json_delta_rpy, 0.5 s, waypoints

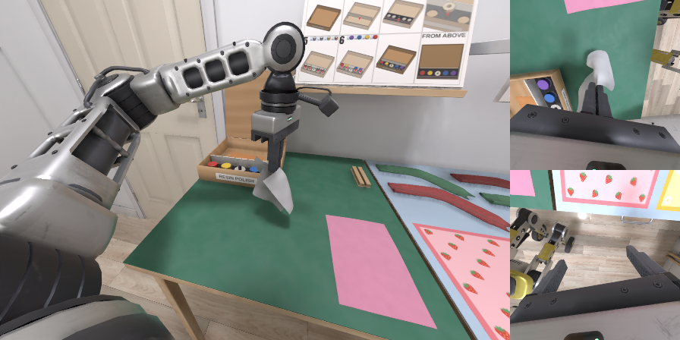R 330 -341 167, 0 0 -100, 61 -79 0, 110. L 406 195 176, 0 0 -100, -100 0 0, 2. Base. Head 34 32. Camera 115 50 367, 70 47 -53, 56 -83 0

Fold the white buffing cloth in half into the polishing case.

{"right": {"position": {"x": -0.5, "y": 0.0, "z": 0.2}, "rotation": {"roll": 0.0, "pitch": -0.1, "yaw": 0.0}}, "left": {"position": {"x": -0.4, "y": 0.1, "z": 0.4}, "rotation": {"roll": -0.1, "pitch": -0.1, "yaw": 0.1}}, "base": {"forward": -78.5, "left": 0.0, "turn_left": 0.1}}
